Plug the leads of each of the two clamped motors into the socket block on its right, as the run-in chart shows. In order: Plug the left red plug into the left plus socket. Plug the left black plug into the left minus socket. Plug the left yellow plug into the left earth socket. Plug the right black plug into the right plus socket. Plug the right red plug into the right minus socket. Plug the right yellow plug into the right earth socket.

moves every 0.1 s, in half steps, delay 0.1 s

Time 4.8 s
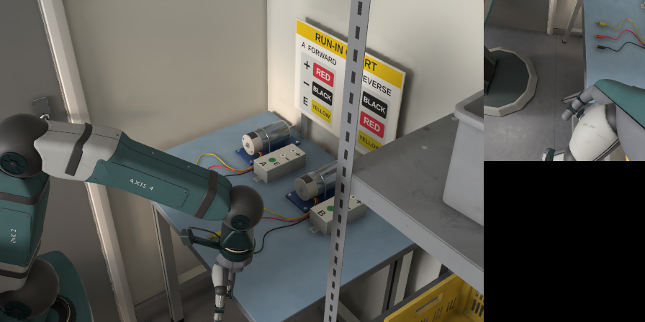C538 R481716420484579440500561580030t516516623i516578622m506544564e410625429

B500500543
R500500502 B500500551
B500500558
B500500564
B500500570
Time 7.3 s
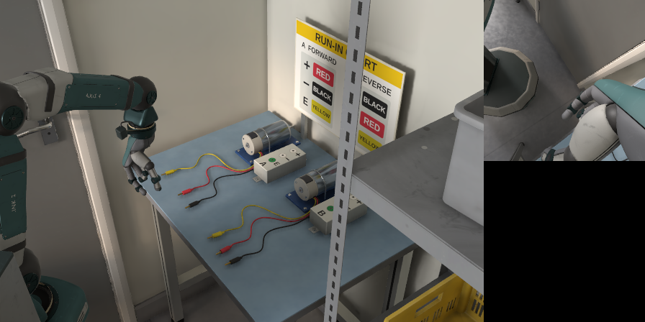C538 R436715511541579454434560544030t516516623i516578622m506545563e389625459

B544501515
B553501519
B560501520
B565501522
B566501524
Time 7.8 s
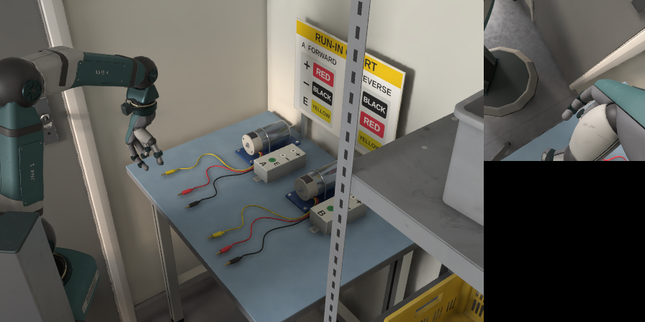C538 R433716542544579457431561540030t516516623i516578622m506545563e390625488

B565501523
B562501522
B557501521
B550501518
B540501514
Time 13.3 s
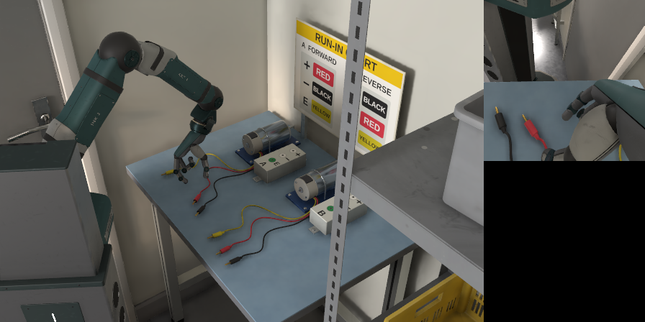C538 R452759578530587460404528490031t516516623i516577622m506545563e419648556

R456500573500476500500
R458502572500478500500
R459510568500478500500
R465518557502482500500
R484526525
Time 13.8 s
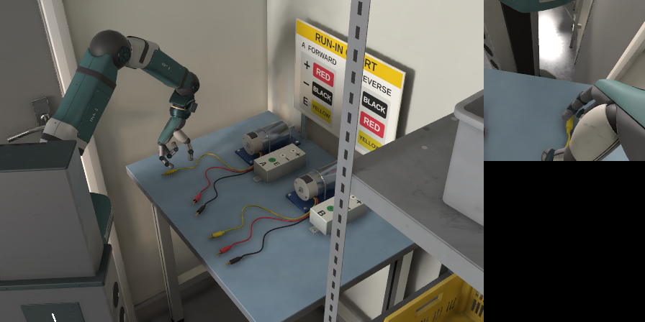C538 R440760597537587467409528470030t516516623i516577622m506545563e411653567

R503530495500500500500
R519520470500506502500
R525508457500510500500
R534500451500514500500
R541498454500516500500
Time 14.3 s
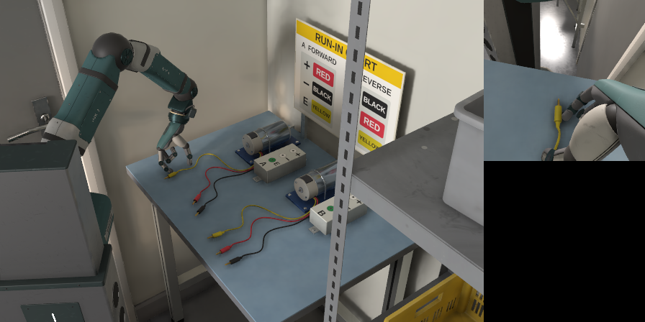C538 R442765593536587466408527474030t516516623i516577622m506545563e415654565

R544500460500516500500
R541498467500516500500
R531486478500512500500t500497500i500503500
R520472486500508498500t500496500i500504500m500500502
R527466481501514496500t500498500i500502500
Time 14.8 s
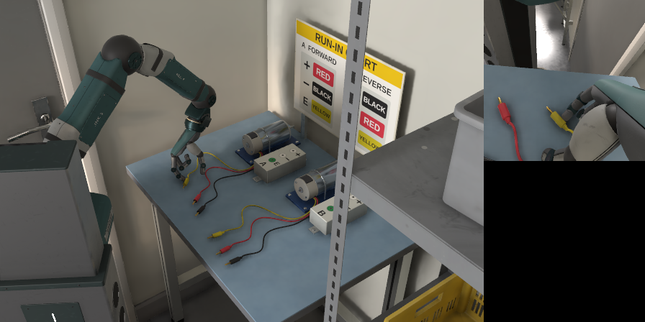C538 R453763584531587462405527486032t516515623i516579622m506545563e421652559

R543466468501524492500i500499500
R556474458501530492500t500502500
R556482460501530492500t500503500i500497500m500500499
R534492476499520494500
hold
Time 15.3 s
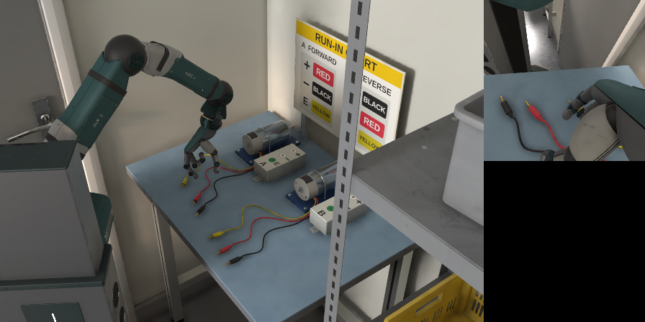C538 R465756574527586456406534507031t516515623i516578622m506545564e426650551

Rm500500499
hold
hold
hold
hold
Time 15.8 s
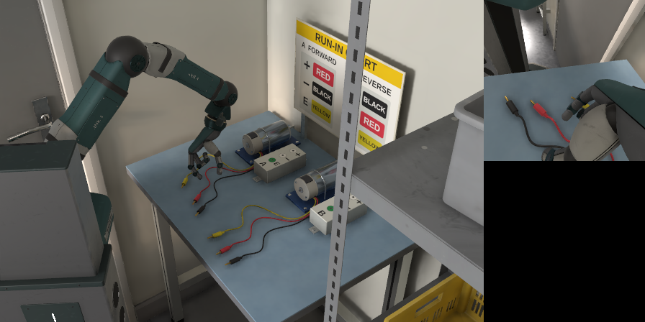C538 R465756574527585455406534508030t515516623i516577622m506545563e426650551

hold
hold
R524494484501512496500
R542490471501520494500
R534492474501516496500
R510496490500506498500
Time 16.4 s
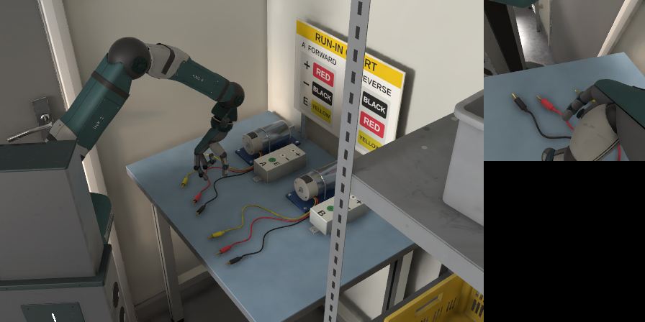C538 R471755569525585453409537517030t515516623i516577622m506545563e428650548

R498498502
hold
R498502500t500489499i500508496m500499511
R491506495497498505500t501496493i501499486
R485510493492498512500t501501484i501497487
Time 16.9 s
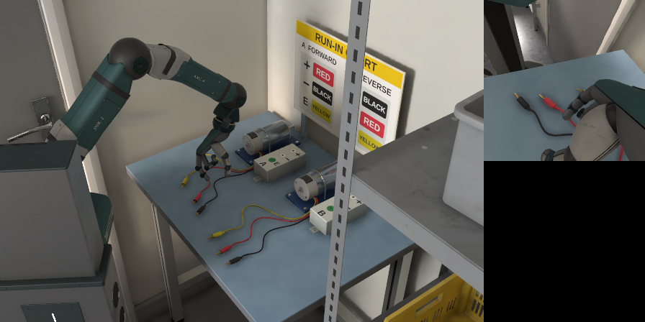C538 R470755569524585452408536517036t516510622i516580617m506543571e428650548

R482514491490496514500t500506485i501493491
R482514489490496514500t500508489i501492497m500500501
R482514487490496514500t500509496i500494499
R482514489490496514500t500506499i500497500
R482516489490496514500t500507499i501494498m500500499
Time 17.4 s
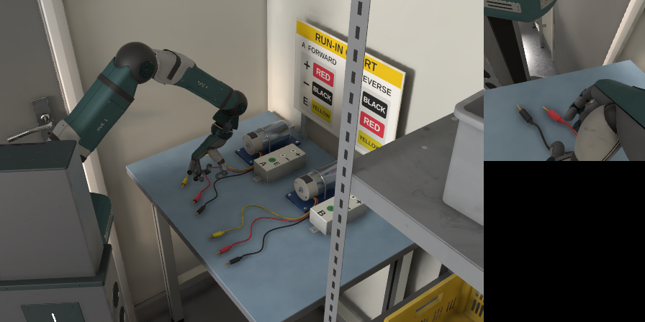C538 R465759566515583446404525512019t516522606i517570608m506544574e431654551

R482516487490498514500t500501500i500499500m500500501
R482514487492498514500i500499500m500500501
R482514489492496514500t500501499i500497499m500500499
R482514489493496515500t501509497i502490496m500500497
R482516489491496516500t500502500i500498500m500500499
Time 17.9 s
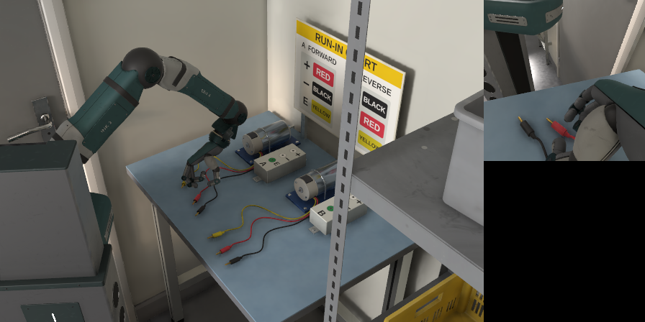C538 R460763563506580440401513507012t517526605i518564606m506544573e434660554

R482516489490498514500i499504502m500500501
R482520491490498514500t500496502m500500502
R486524492492498512500
R491530493493500509500
R495528497495500507500
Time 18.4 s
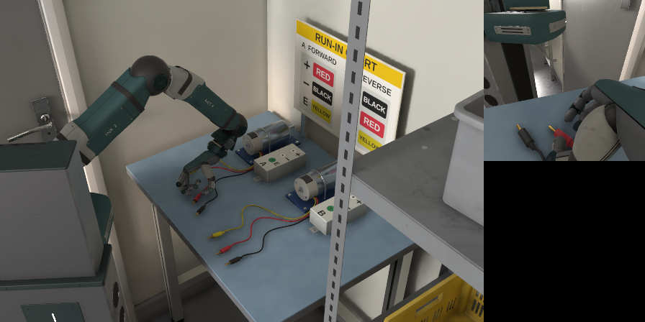C538 R455768560498575434400502505015t517526606i517568608m506543574e437667557

R498524498
R500514500
R500504500500500500500
R500504500
hold
Rt500505500i500495500
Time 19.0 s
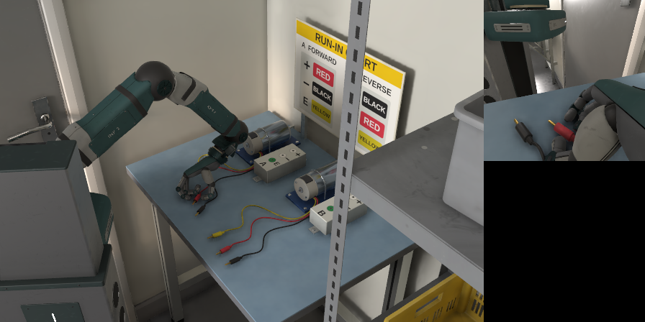C538 R455771560497574433400500505015t517526606i517568607m506543574e438670558

hold
hold
Ri501495500
Rt500502500
Ri501495500
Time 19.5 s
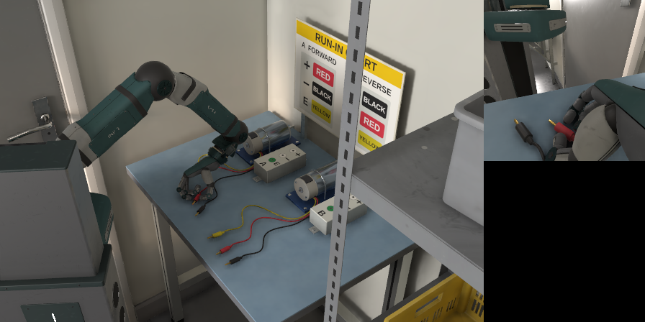C538 R455771560497574433400500505008t518530606i518563608m506543574e438670558

Rt499497500i500495500
hold
Ri500495500
hold
Ri501495500
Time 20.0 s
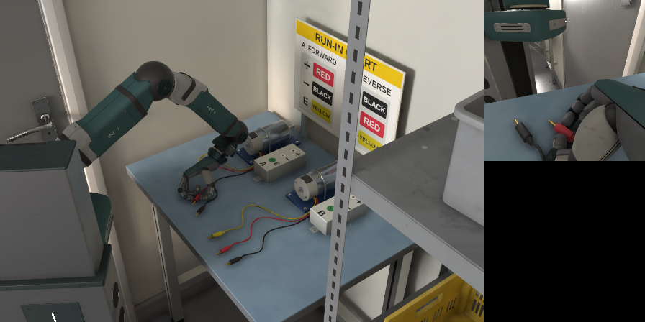C538 R455771560497574433400500505007t518528606i518558608m506543574e438670558

Ri501495500
hold
Ri499500500
Rt500507498i501494496m500500499
Rt501515494i502487491m500500497
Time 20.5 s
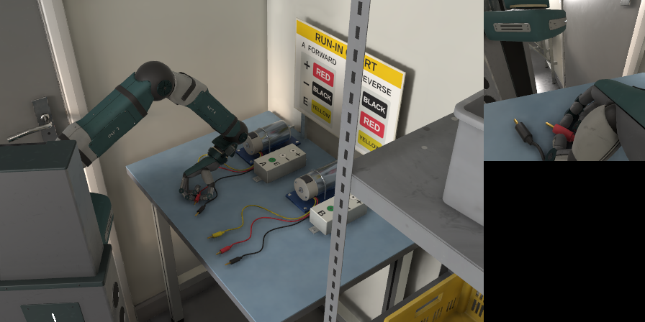C538 R455771560497574433400500505005t518529606i519554607m506543574e438670558

Rt502521490i504482487
Rt502521490i504482487m500500497
R498500498t502521488i504480485m500500497
R498494500i505479485m500500497
R498488500t502521487m500500497
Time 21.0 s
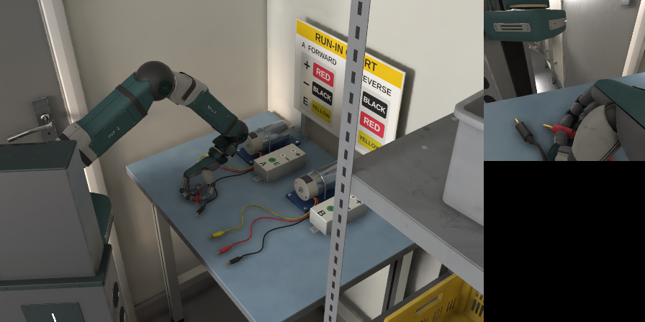C538 R455771560497574433400500505001t518534606i519554609m506544569e438670558

R500480502501500496500t502519489i505479485m500500497
R502476502503502493500t502515491i504482488m500500497
R505472503503504491500t501510494i503486491m500500497
R507474503503504491500t501509495i503488492m500500497
R504484501m500500497
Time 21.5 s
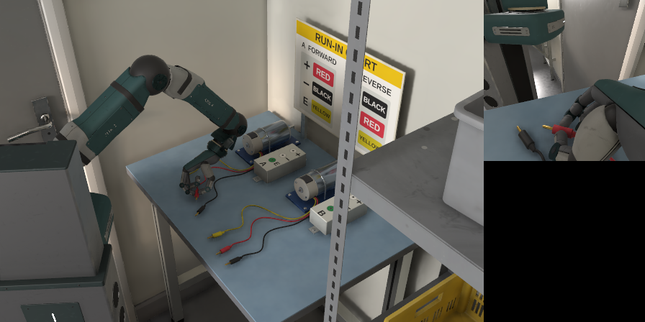C538 R456765561500576435400506507000t517534607i518554610m506544565e436664556

Rm500501498
hold
hold
R512484508504506487500
R527470516508510474500
R534460519511514468500
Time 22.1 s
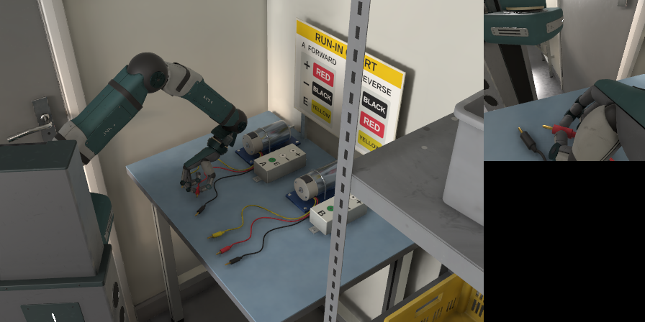C538 R458762562504577436401513510001t517534607i518554610m506545563e434659554

R536460518512516465500
R538458520514516463500
R538458522516518463500
R543458525516520463500
R547460526518522462500
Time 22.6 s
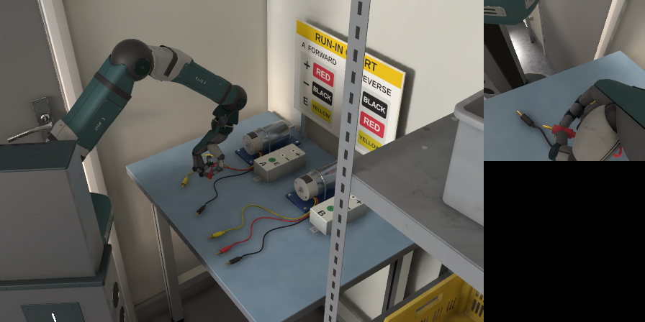C538 R469752568520580444413541528001t517534607i519554610m506545563e427648547

R549464528520522462500
R552468530523524459500t501510494i503487491
R556472531525524459500t502512492i504485489
R558476533526526461500t502514491i504483488
R560482532528526463500t502516490i504481486
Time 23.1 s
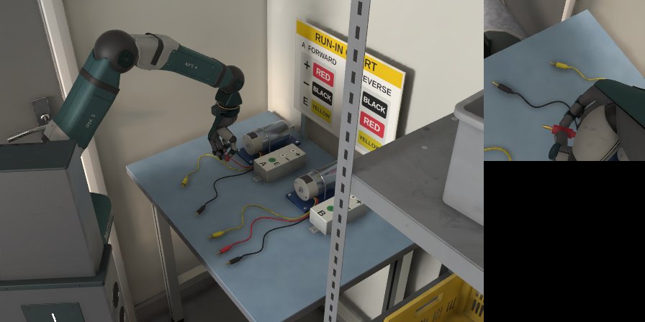C538 R484743576538580454441559555001t518534607i519554610m506545563e421641541

R563484534530526462500t502518488i505480484
R563484534532526462500t503520486i506478482
R561486536532524464500i505478482
R561490534534524464500
R561492534537524465500
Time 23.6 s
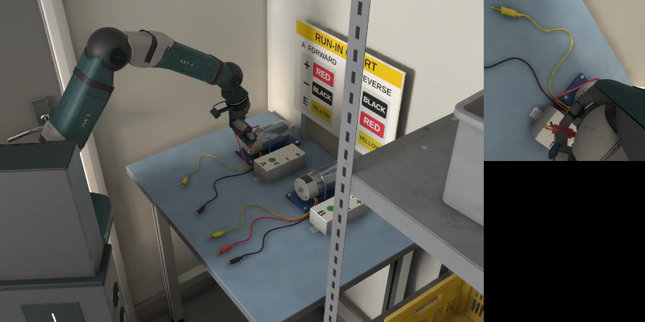C538 R501739586554577464477554581001t518534607i519554610m506545563e419638538

R561496534537522467500
R559504535537520469500
R557512535535518470500
R554518533536516472500
R550522530534514474500t503522486i506476481
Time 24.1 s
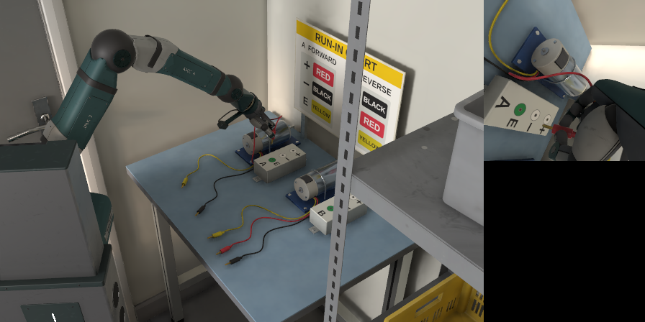C538 R518738595568569477506526596000t518534607i519554610m506545563e424642540

R545526527530512476500
R541530525529510479500
R534528523525508481500
R520520513514504489500
R507508505
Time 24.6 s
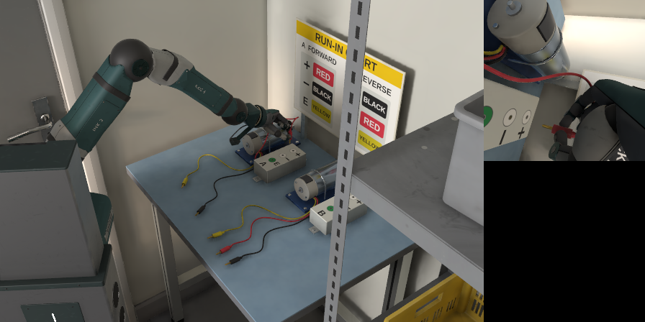C538 R529744602578561486518498598000t518534607i518554610m506545563e431650544

Rt503521486i506477481
Rt502517489i505480485m500501499
R500504500t501513493i503484489m500501498
R502514502502500500500t501511494i503485491m500500499
R505524505504500499500i503485490
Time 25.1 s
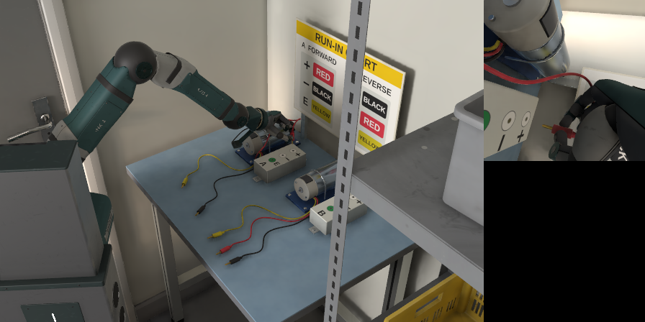C538 R530745602578561487519498598001t518534607i519554610m506546562e432651545

R503528506
R500524502502500500500
R500518500
R500516500
R500514502
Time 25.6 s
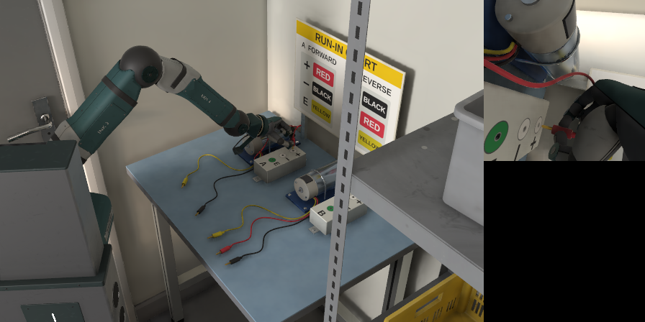C538 R530751603579561487519496598001t518533607i519554610m506545562e434654546

R500510500
R500506500
Rt502514492i503484489m500500501
Rt502516491i504482487
Rt502518489i504480485
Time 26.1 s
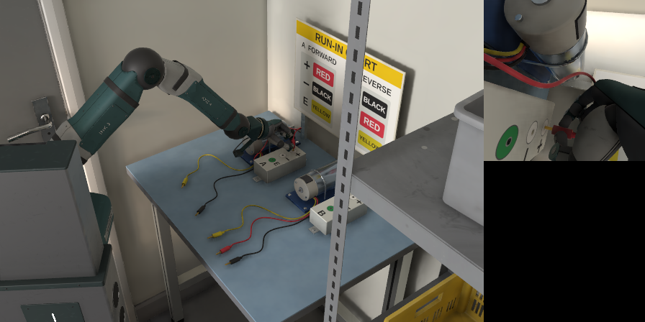C538 R530753603579560487519496598001t517534607i519554610m506545562e435655547

Rt503520487i505479483
R500504500t504522486i506477481
R500510498t504523485i506476480
R499516496
R500520498
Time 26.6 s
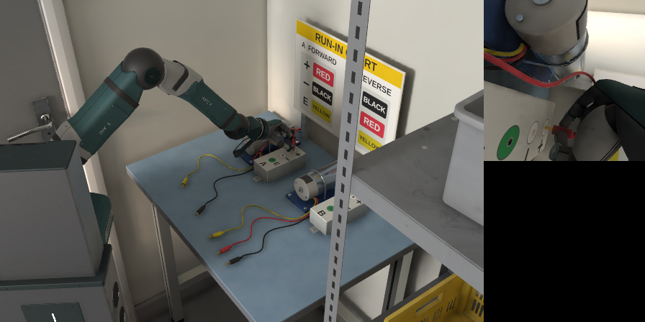C538 R530753603579560487519495598001t517534607i519554610m506545563e436656547

R502518498
R500520498
R500522498
R500524498
R500520498
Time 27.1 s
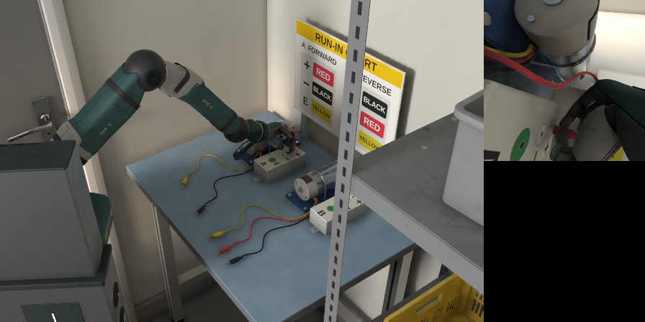C538 R530756603579560488519495598001t516534607i518554610m506545563e436657548

R500518498
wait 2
R500512498
R500506498
R500502498
R500498498
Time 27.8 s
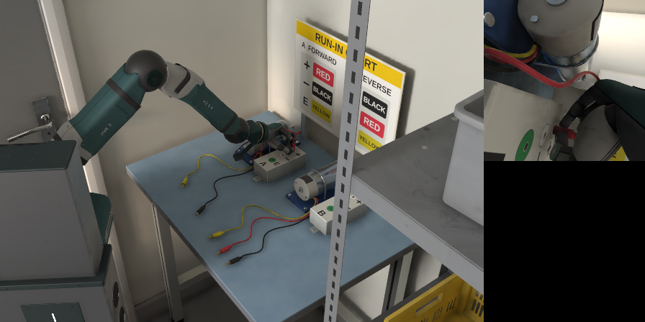C538 R530756603579560487519495598001t516534607i518554610m506545563e436657548

hold
hold
Rt503520487i505479483m500500501
R500498498500500500500t502510494i502492492m500498503
Rt501498499i499508497m500500506
Rt501493499i499514498m500499506
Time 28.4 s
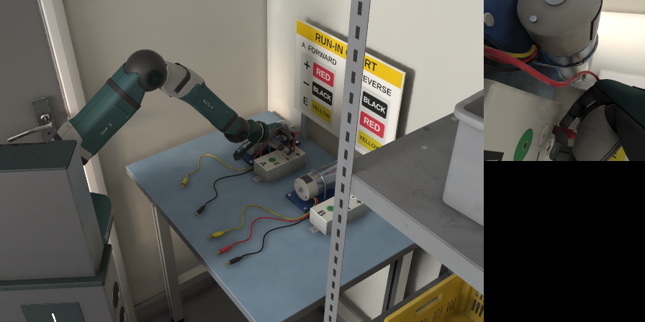C538 R530756602578561487519496598001t517534607i518555609m506544565e436657548

Rt500492499i498515498m500500505
Rt500492501i499510500
Rt500497500i500503500m500500505
hold
R496494501i500499500
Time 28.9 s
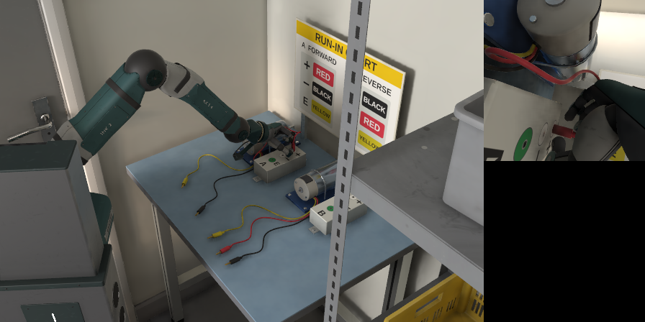C538 R530756602579561487519496598016t517525606i517569608m506544573e436657548

R486486502500498500500i500499500
R475476498498498502500
R466470492495496505500
R462462482489496508500
R457458473482494513500
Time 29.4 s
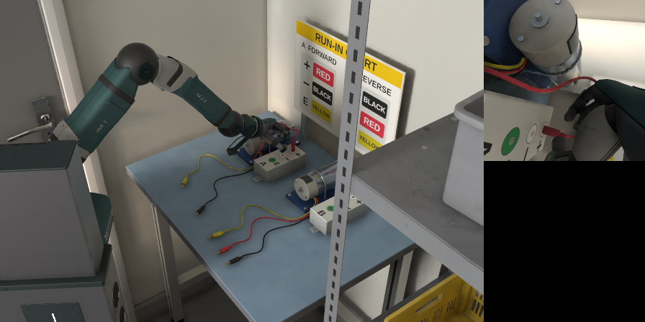C538 R523749601577562487517500599015t518526606i517568608m506544574e430649545

R455460465474492517500
R454466459467490522500
R454476457464486525500
R456482457462484525500
R458488458462482527500
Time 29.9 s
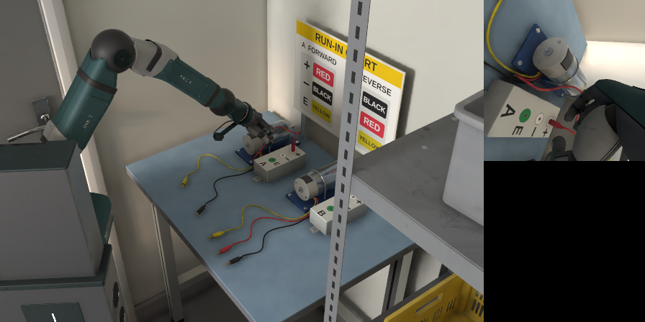C538 R511742590567570475503531595015t517526606i517568608m506544574e420639538

R460488458462480527500
R458490456462478529500
R458494455465476530500
R458500455465476532500
R457506453467476534500
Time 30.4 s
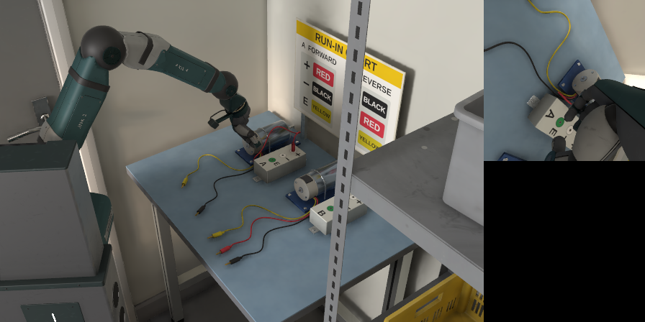C538 R499740578555575464473557578015t517526606i517568608m506544574e418636535

R455512453470476536500
R455518453472474537500
R455522453472474539500
R453528451475474541500
R451534452479474540500
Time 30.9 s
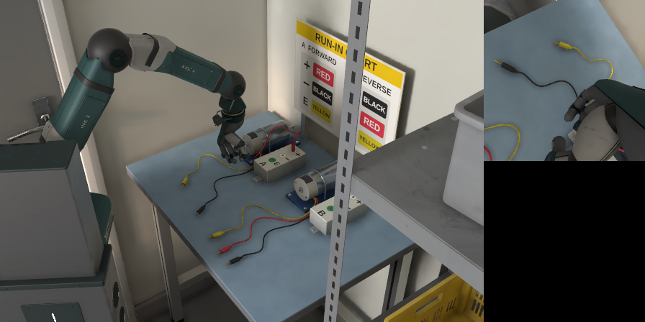C538 R486745566539581456438558552015t517526606i517568608m506544574e422639537

R453536453481476542500
R458538458483478542500
R466542465486480539500
R476534478491486530500
R488516492494494515500
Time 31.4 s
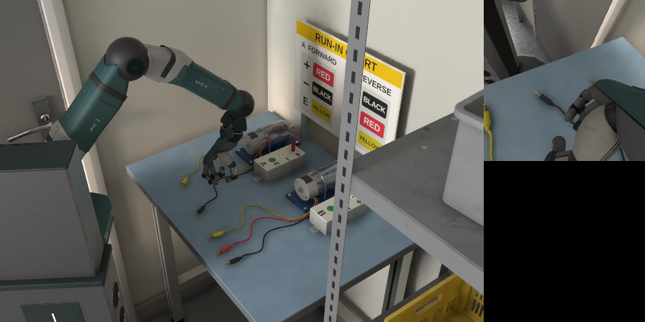C538 R475754555520585451413539531015t517526606i517568608m506544574e430647540

R498504498
hold
R500500500500500500500
R493506497499498504500
R483512493494496513500
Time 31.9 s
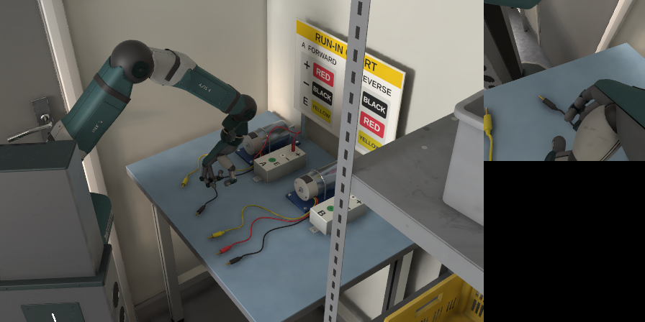C538 R474755555518585450412536529015t517526606i517568608m506544574e431648540

R474518488491496520500
R471522487490496522500
R471522487490496524500
R471522487488496524500
R469524485488496526500
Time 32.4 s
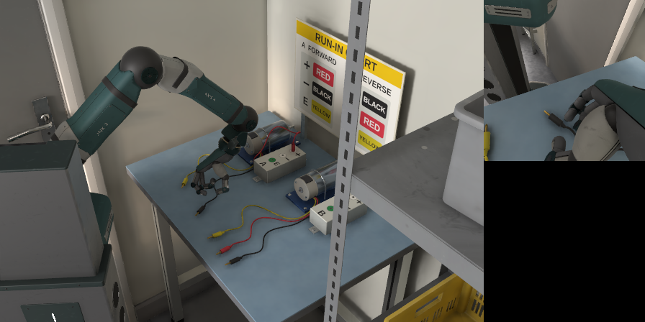C538 R466761551503582442405520523015t517526606i517568608m506544574e436655544

R467526483488494526500
R469530485490496526500
R476538488490498522500
R485538493491498518500
R491534497
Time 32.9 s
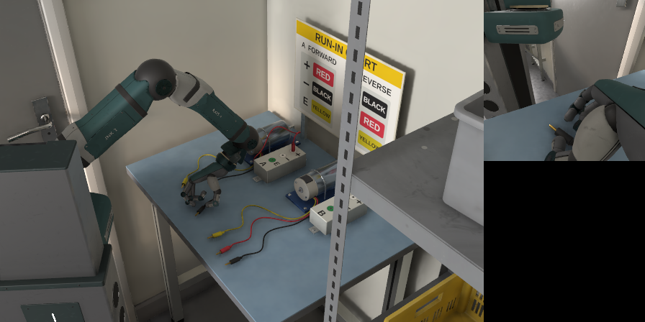C538 R459769547489575435402501519015t517526606i517568608m506544574e442666548

R498522498498500502500
hold
hold
hold
Rt500504501i500496501
hold
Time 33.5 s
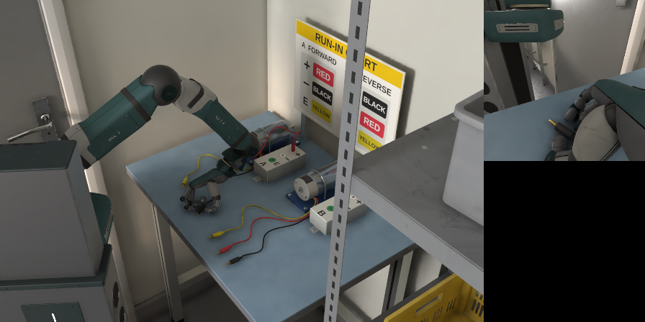C538 R459771547488574434402500519015t518526606i517568607m506544574e444668549

hold
Rt499503500i500495500
hold
Rt499498500i500495500
Rt499497500i500495500
hold
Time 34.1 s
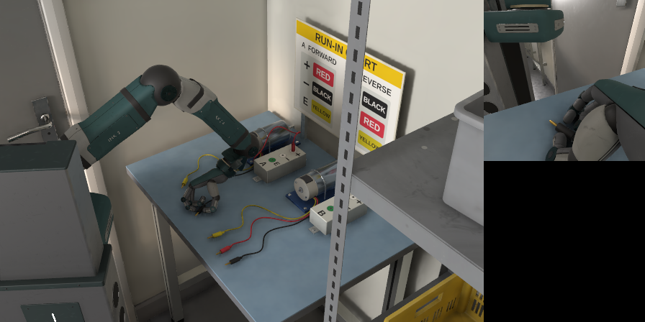C538 R458771547488574434402500519009t518529606i518563608m506544574e444668549

Ri501495500
Ri501495500
hold
Ri500495500
Ri500495500
Ri500495500
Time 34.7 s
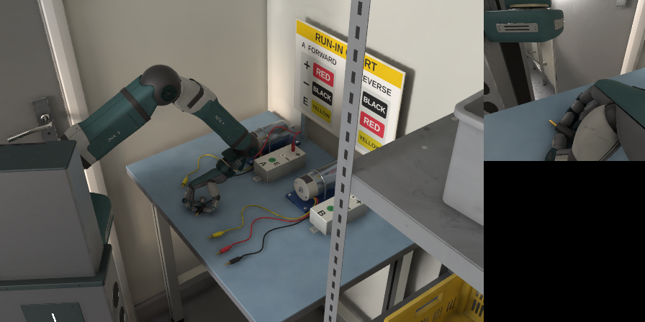C538 R458771547488574434402500519007t518528606i519558608m506544574e443668549

Ri500495500
Ri500495500
Rt500507497i501494496m500500499
Rt501516494i503487491m500500497
Rt502522489i504483486
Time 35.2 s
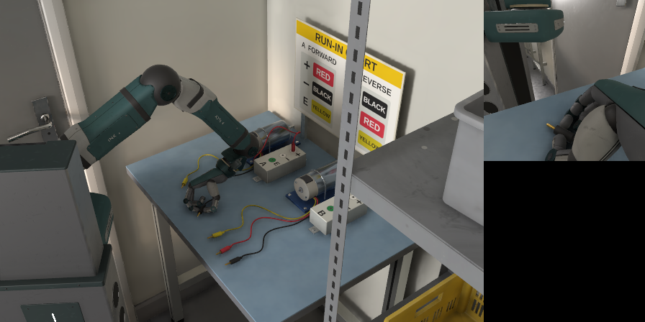C538 R459771547488574434402500519003t518530606i519553607m507544573e444668549

Rt502519490m500500497
Rt502520488i505480485m500500497
Rt502520488m500500497
R498500500m500500497
R498494500
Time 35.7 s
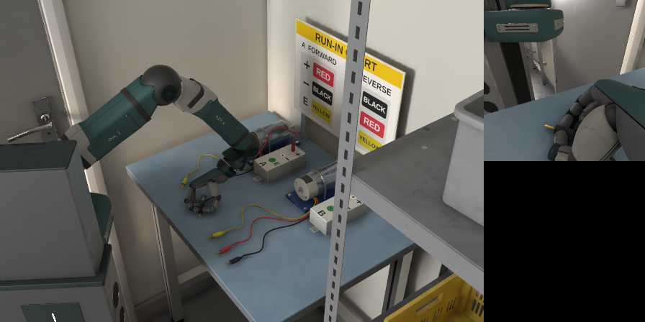C538 R459771547488574434402500519001t518534607i519554609m507544569e444668549

R498484500500500498500m500500497
R500478502501502494500t502517489m500500497
R502476502501502492500t502513492i504483487m500500497
R505472503502504489500t501508494i503486490m500500497
R504478501t501506496i503488492m500500497
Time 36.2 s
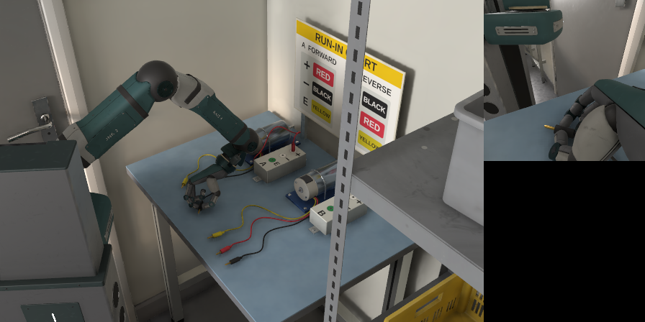C538 R459767548490575435402505520000t518534607i519555609m507544565e441662547

R502488500m500501498
hold
R500500502500500498500
hold
R500500500500500500500
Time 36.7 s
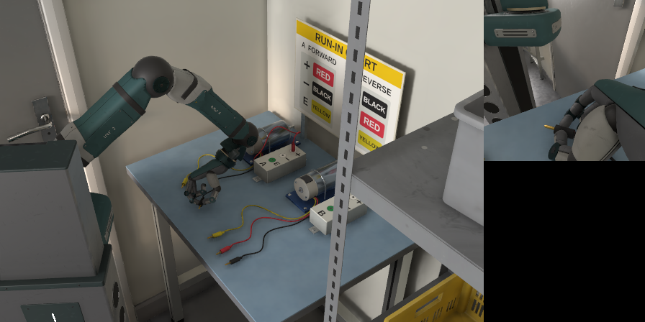C538 R460764548492576435402507521001t518534607i519554609m507545562e440661547

R507492503501502494500
R518478513503506481500
R526466520505508471500
R528460524508510466500
R530458523510512464500
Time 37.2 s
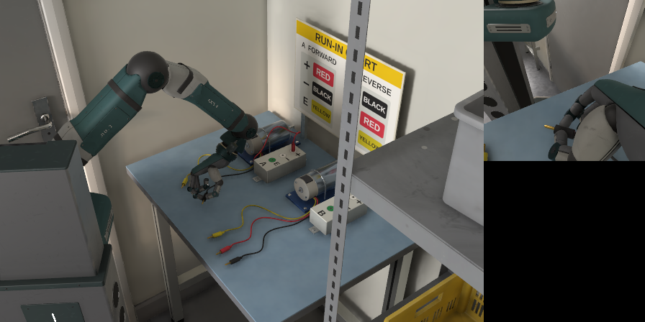C538 R464759551501578438406521526001t518534607i519554609m507545562e435653544

R533458527510514462500
R535458528512516461500
R538458530514518461500
R542462531515520459500
R545466535519520458500
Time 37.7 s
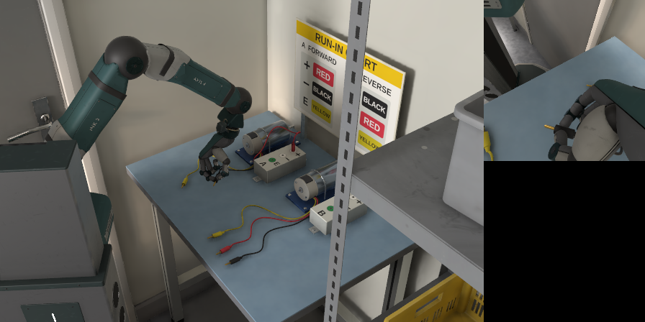C538 R474748559520581445423548542001t518534607i519554609m507545562e425642539

R547470537521520458500t501508495i503487490
R549474536523522459500t501510494i504485489
R551478540525522459500t501512493i504483487
R552482542528522461500t501514491i504481485
R552484542528522461500t502516490i505480484
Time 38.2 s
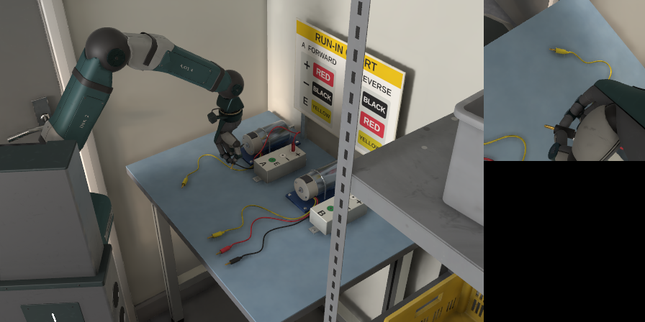C538 R487742568539580454452560564001t518534607i519554609m507545562e419637536

R552486542530522462500t502518489i505478482
R550488542532522464500
R550490542534522464500
R550494542535520466500t502521486i505477482
R550502542535518468500
